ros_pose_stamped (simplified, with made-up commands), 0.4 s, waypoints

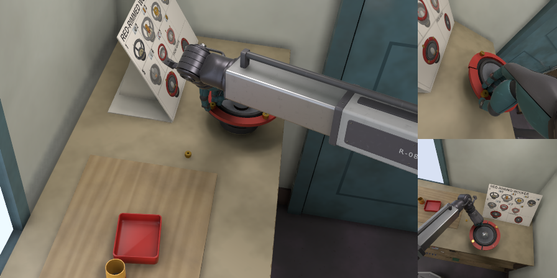R 733 -238 116, 1 0 -100, -28 -96 0, 22, tips 15 29 122, 24 66 123, 6 67 123, -8 32 78, -18 32 70. Base. Camera 383 819 1059, 23 -68 -70, -92 -37 7
pose: {position: {x: 0.7329, y: -0.2383, z: 0.1159}, orientation: {x: -0.990, y: 0.140, z: -0.004, w: 0.000}}
gripper: {position: 0.0224}
thumb: {thumb_x: 0.0148, thumb_y: 0.0289, thumb_z: 0.1217}
index: {index_x: 0.0239, index_y: 0.0662, index_z: 0.1226}
middle: {middle_x: 0.0059, middle_y: 0.0665, middle_z: 0.1226}
ring: {ring_x: -0.0084, ring_y: 0.0316, ring_z: 0.0781}
little: {little_x: -0.0183, little_y: 0.0325, little_z: 0.0701}
base: {forward: 0.0000, left: 0.0000, turn_left: 0.000}

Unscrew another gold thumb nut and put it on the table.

pose: {position: {x: 0.7329, y: -0.2383, z: 0.1139}, orientation: {x: -0.870, y: 0.494, z: 0.001, w: -0.004}}
gripper: {position: 0.0216}
thumb: {thumb_x: 0.0150, thumb_y: 0.0290, thumb_z: 0.1218}
index: {index_x: 0.0239, index_y: 0.0647, index_z: 0.1225}
middle: {middle_x: 0.0059, middle_y: 0.0650, middle_z: 0.1225}
ring: {ring_x: -0.0084, ring_y: 0.0307, ring_z: 0.0768}
little: {little_x: -0.0179, little_y: 0.0322, little_z: 0.0699}
base: {forward: -0.0002, left: 0.0000, turn_left: 0.000}
